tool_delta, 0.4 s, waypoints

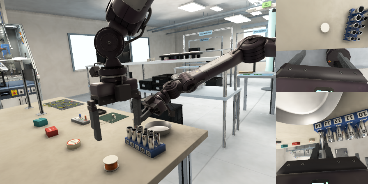R -23 249 666, -78 50 -37, 41 -4 -91, 19. L -62 168 412, 0 100 0, 78 0 63, 110. Camera 1133, -2 19 98, 100 8 0

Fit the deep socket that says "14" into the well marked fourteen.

R508499505500500500481 L500500500500500500500
